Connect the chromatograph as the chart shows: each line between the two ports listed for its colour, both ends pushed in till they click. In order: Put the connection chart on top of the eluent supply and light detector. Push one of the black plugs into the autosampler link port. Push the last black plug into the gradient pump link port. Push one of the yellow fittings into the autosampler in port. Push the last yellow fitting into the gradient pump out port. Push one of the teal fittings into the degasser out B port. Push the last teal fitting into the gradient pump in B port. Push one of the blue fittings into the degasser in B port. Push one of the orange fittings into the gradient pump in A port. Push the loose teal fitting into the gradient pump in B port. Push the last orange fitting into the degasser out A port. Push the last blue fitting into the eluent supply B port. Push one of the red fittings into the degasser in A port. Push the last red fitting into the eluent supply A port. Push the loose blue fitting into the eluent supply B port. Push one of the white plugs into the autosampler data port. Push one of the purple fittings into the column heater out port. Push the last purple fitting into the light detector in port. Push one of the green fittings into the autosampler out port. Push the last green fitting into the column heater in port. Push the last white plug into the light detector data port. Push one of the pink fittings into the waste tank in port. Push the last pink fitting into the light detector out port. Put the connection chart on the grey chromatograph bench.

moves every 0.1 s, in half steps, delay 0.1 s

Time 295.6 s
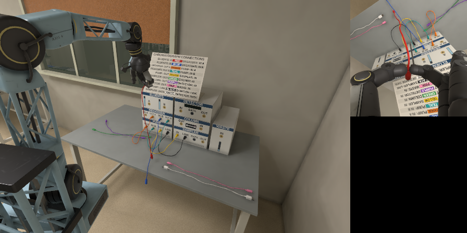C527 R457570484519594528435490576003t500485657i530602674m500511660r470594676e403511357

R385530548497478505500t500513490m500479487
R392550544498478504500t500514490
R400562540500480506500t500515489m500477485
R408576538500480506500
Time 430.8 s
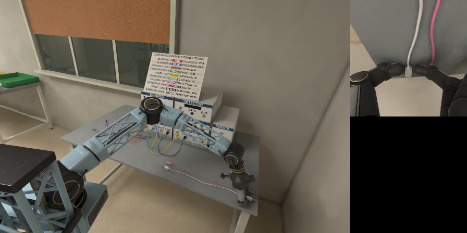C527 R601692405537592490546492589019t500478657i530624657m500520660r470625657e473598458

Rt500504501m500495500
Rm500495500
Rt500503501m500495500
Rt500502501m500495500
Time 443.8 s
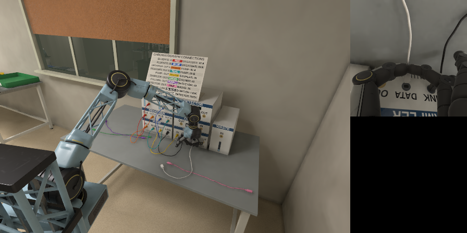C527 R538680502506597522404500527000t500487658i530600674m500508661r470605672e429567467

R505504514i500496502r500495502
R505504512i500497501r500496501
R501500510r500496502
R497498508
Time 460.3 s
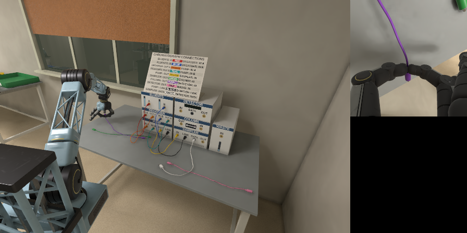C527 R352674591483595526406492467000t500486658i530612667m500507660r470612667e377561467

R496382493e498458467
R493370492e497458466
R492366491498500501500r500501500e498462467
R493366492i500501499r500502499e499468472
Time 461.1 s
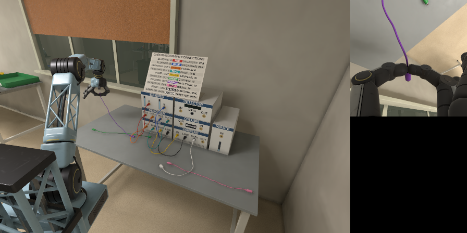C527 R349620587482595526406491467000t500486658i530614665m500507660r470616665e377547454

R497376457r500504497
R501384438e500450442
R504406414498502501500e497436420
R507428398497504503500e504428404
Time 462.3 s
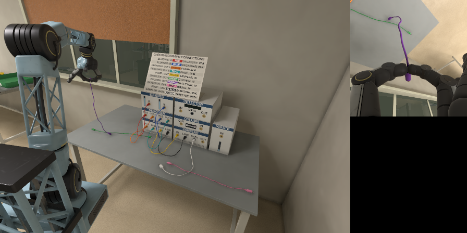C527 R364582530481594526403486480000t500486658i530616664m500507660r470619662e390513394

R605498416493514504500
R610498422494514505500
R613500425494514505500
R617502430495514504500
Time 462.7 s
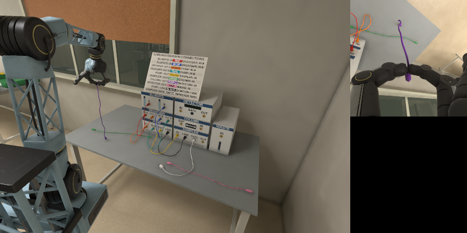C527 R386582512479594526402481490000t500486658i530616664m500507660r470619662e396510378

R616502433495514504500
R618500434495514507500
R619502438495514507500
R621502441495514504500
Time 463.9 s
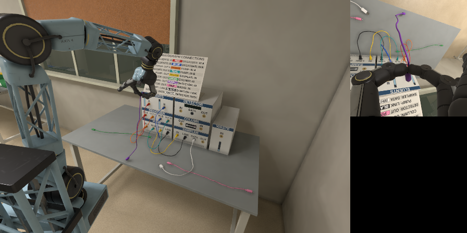C527 R463586476474593527407469519000t500486658i530616664m500507660r470619662e403510375

R601582497498508501500
R586600513498508501500e529518603
R571612523500506500500e531524606
R556618531e534530600
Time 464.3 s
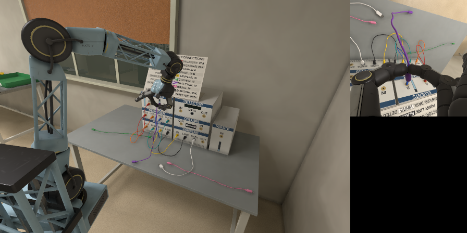C527 R483604476473592528409466524000t500486658i530616664m500507660r470619662e410514397

R551618537e540534598
R550616544e546542598
R552614553e550548597
R551608561e553556594
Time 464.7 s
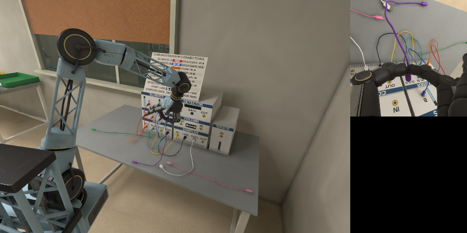C527 R495629484473592528409466525000t500486658i530616664m500507660r470619662e420523418

R550596573e553562591
R548584583e551566586
R544570584e546564574
R538554576e540558561
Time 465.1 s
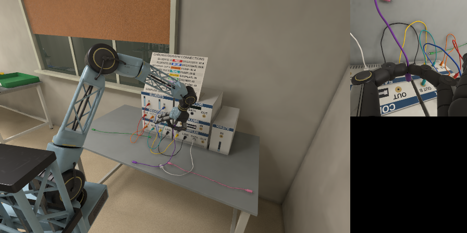C527 R506648499473592527409467525000t500486658i530616664m500507660r470619662e431537437

R528540563e530546546
R521528548
R511518533
R503508516
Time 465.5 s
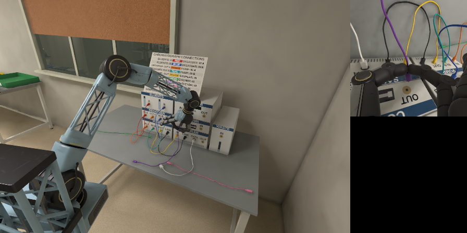C527 R512656511474592528409467525000t500486658i530616664m500507660r470619662e437546444

R500500506
hold
Ri500498501r500499500
Ri500497502
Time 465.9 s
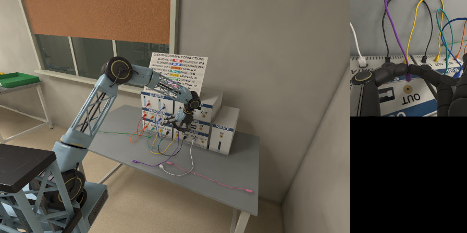C527 R512657513474592528409467525000t500486658i530616664m500507660r470619662e437546444

hold
R499500498
Ri500499501
Rr500505496
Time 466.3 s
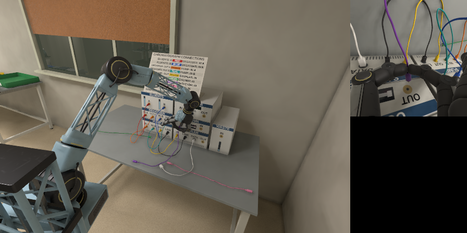C527 R512657512474592528409467525000t500486658i530613666m500507660r470613667e437545444

hold
hold
R506492510
R513486521500502500500
R511490522
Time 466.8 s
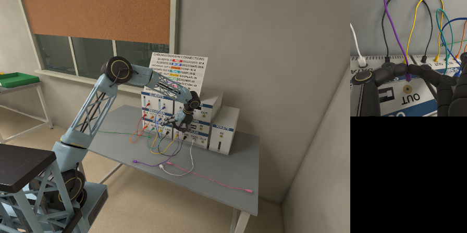C527 R513656514475592529409467525000t500486658i530613666m500507660r470614666e437546445

R507500517
R503504513
R504502510
R499496508502500499500
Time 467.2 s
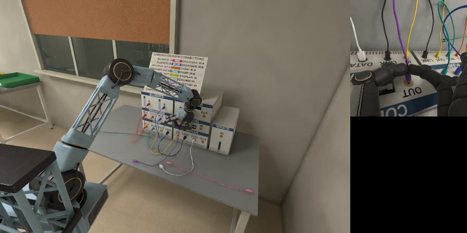C527 R514656517474592528409467526000t500486658i530613666m500507660r470614666e438548446

R495494507
R492494507
R492494507i500501499r500505496
R494492508i500502499
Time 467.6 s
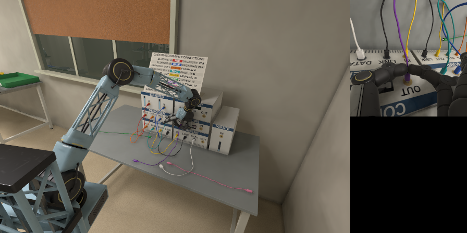C527 R513655518475592529409467526000t500485658i530613666m500507660r470614666e437547446

R494492508i500502498r500505496
Rt500504498i500502499
R498498507m500494497
Rt500505497i500499500m500493496
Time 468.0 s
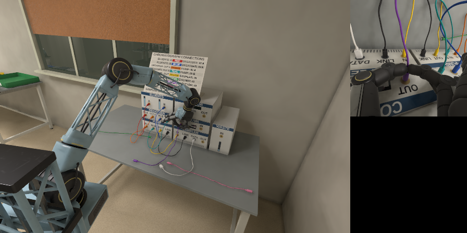C527 R513654518475592529409467526000t500485658i530616664m500507660r470616664e437547446

Rt500506497i500499500r500502498
Ri500499501m500492495
R498496504i500499501m500491495r500502499
R498494504t500507496i500497502m500490494
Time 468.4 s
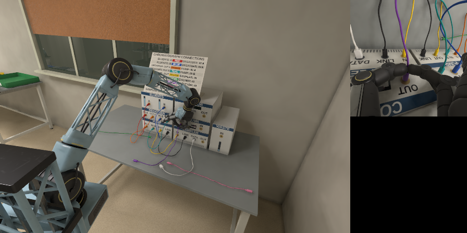C527 R513654519475592529409467526000t500485658i530615665m500507660r470615665e437547446

R498494507r500502498
R501496510t500508496i500498501m500489494r500499501
R503498513t500509495i500498501m500488493r500496503
R503498516i500498502
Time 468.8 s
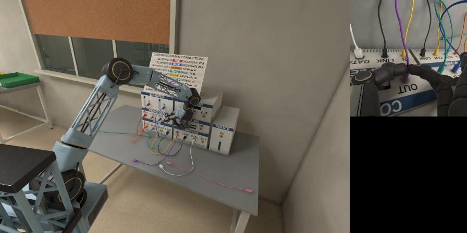C527 R513654519475592529409467526000t500485658i530611667m500507660r470617664e437547446

R502498514t500510495i500498502m500487492r500499501
R502496514t500510494i500497502m500486491r500498501
Ri500498501m500485491r500499501
Rt500511493i500498501m500484490
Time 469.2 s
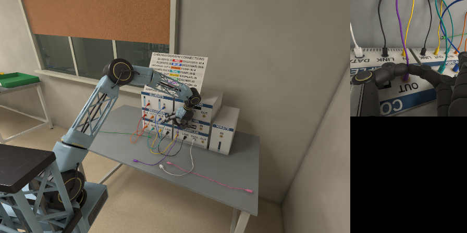C527 R513654520475593528409467526000t500486658i530608669m500507660r470613667e438548447

Ri500498501r500498501
Rt500512493i500497501m500483489r500500499
Ri500497502r500500499
Rt500513492i500498501m500482488r500496503
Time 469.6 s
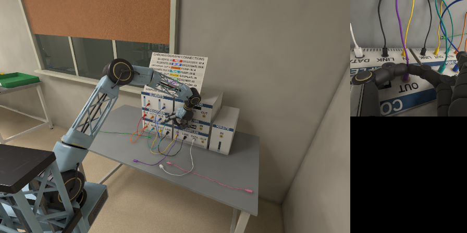C527 R513654520475592528409467526000t500486658i530605671m500507660r470611667e438548447

Ri500498501m500481487r500492505e515496487
Rt500514492i500497501m500480487e523492477
Rt500514491i500498501m500480486r500496502e524492476
Ri500498501m500479486r500496502e524494479
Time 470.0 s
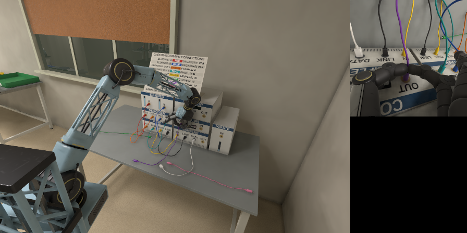C527 R513654520475593528409467526000t500486659i530602672m500507660r470604672e441546443

R501498513t500515491i500498501m500478485r500496502e526494478
Rt500514491i500499501m500479486r500497501e523494480
R501498507t500508494i500507496m500488491r500506496
R500498503t500498498i500518489m500503497r500518488
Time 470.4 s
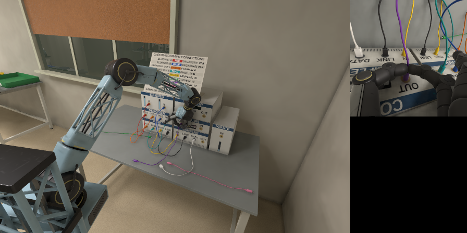C527 R513654520475593528409467526000t500486659i530601673m500507660r470601673e444544438

Rt500492501i500519487m500512500r500520487
Rt500492501i500516488m500513501r500513491
Rt500492501r500508493
R503498500t500493501m500504501r500505496
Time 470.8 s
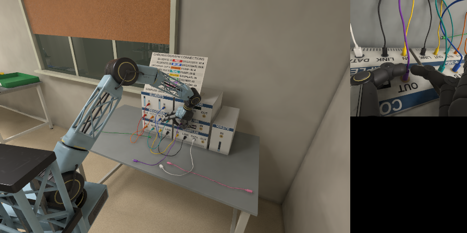C527 R513653520475592529409467526013t500482658i530622659m500518660r470621660e444544438

R503492497t500493501
R501486489t500497500m500499500
R494476478t500501500
R494468466e495474467
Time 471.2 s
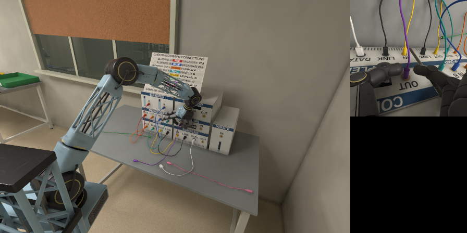C527 R514651518475592529409467526021t500476658i530624657m500520660r470625657e444542436

R488466450t500502500e490464455
R483466432500504500500
R476460415500518500500
R474456406499536498500
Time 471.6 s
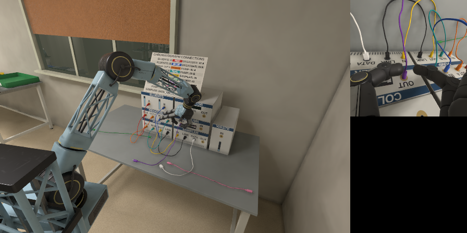C527 R511645506476592530410468528018t500478658i530624657m500519660r470625657e438532424

R470462414497558497500
R468474430497574497500
R469484447497574497500
R472488458495566497500
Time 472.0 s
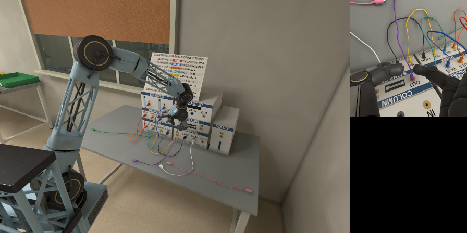C527 R505638489493593537430469565018t500478658i530625657m500519660r470625657e422519407

R474494467495562497500
R475496471496558495500
R476496476497550497500
R477500480496546498500
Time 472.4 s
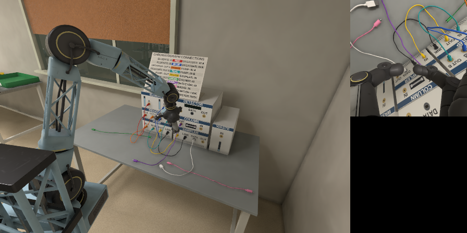C527 R500636482511593534465471589018t500478658i530625657m500519660r470625657e411515398

R477502483496546498500
R477500483496546498500
R478500484496546498500
R480502486496544498500e472498498
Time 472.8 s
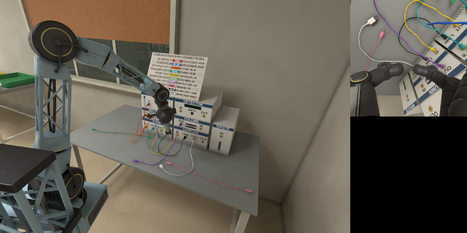C527 R495637478522594527497473596018t500478658i530625657m500519660r470625657e405513394

R478504487496544498500
R477502486496546498500
R477504486496548498500
R477506486496550501500
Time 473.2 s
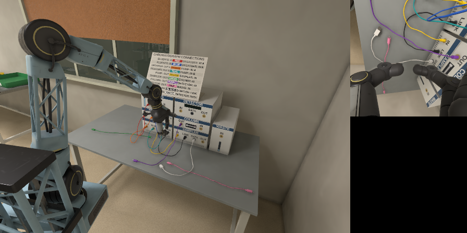C527 R491637475530594517528475593018t500478658i530625657m500519660r470625657e400513394

R474506488496552501500
R474506488494554500500
R471508485494560500500
R470510487496564501500e479510540
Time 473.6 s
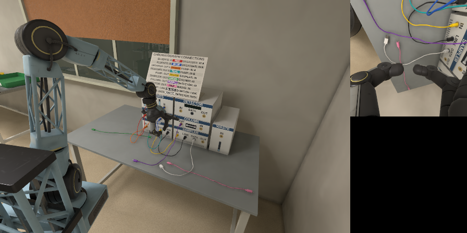C527 R486639472533594502562477575018t500478658i530625657m500519660r470625657e395514399

R468510485496568501500e483512541
R467512484495574504500e487514546
R463516485495578504500e485518556
R460518485495584504500
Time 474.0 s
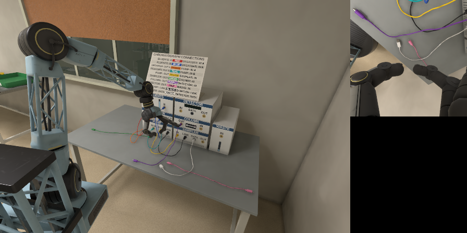C527 R479641468527595484592480534018t500478658i530625657m500519660r470625657e392517408

R457522484497592505500
R454528484498596507500
R456532486498598507500
R455538489501600507500
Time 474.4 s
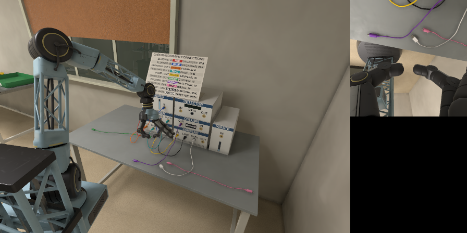C527 R469646464508595470594483470018t500478658i530625657m500519660r470625657e388522422

R455544491501600507500
R458548492502600509500
R460554497504600507500e501526544
R464562502505598506500e511518530
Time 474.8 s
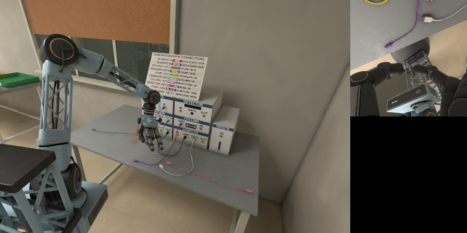C527 R459655462482595475550487414018t500478658i530625657m500519660r470625657e388528432

R466566506505594503500e514514522
R470568508505584503500
R470568508506570500500
R473564508506550500500
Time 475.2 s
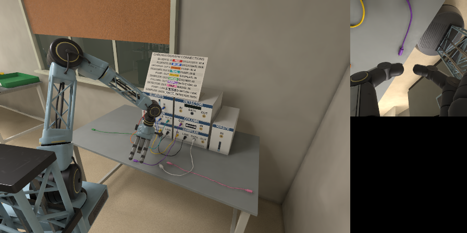C527 R451669464469595494488489401018t500478658i530625657m500519660r470625657e389532437

R478552506503524500500
R486534505
R493514504502500499500
hold
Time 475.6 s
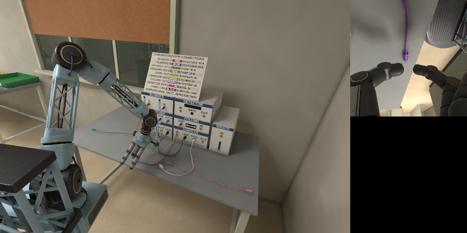C527 R447679466469595500472491405018t500478658i530625657m500519660r470625657e389534441

hold
hold
R502520499
R504540499500502500500
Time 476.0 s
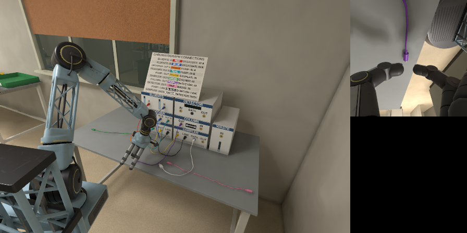C527 R447680465469595501472491404018t500478658i530625657m500519660r470625657e389534442

R507552499
R506550498
R502542499
R500530500
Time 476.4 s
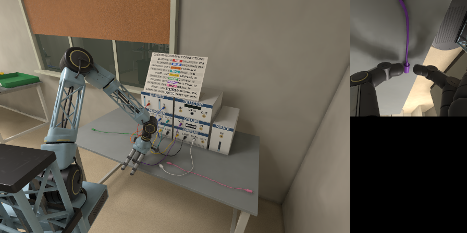C527 R448691465469595500471491405018t500478658i530625657m500519660r470625657e393540449

R500514500
R500506497500502500500
hold
Rt500499502
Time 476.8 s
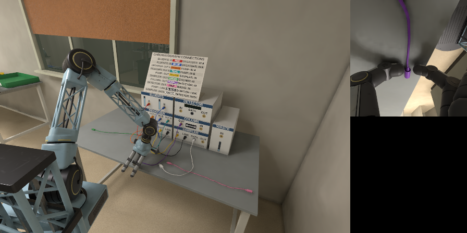C527 R448692466469595501470492405017t500479656i530625657m500519660r470625657e394541450

Rm500498500
R500506500t500503502m500495500
R500508500t500503501m500495500
Rm500495500
R499506496t500502502m500495500
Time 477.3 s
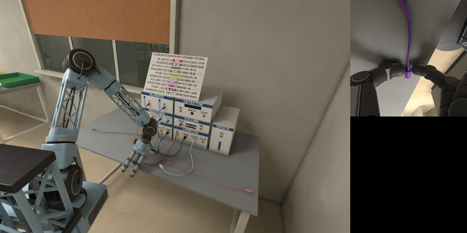C527 R449692466469595502470492405010t500482656i530625657m500515660r470625657e394541450

R499496496t500502502m500495500
R499488498t500502502m500495500e492496497
R499482498t500504501m500495500e489494494
R500476500t500503498i500499500m500495497r500499500
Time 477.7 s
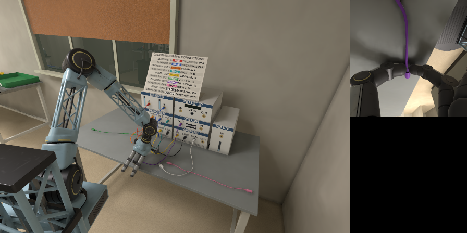C527 R448691465469595501470491405003t500484658i530625657m500509661r470625657e392540449

R500472500t500508495i500495504m500487492r500496503
R500470500t500512492i500493506m500481487r500493506
R500466500t500512493i500492506r500492506
R500464500t500511494i500492506m500484490r500492506
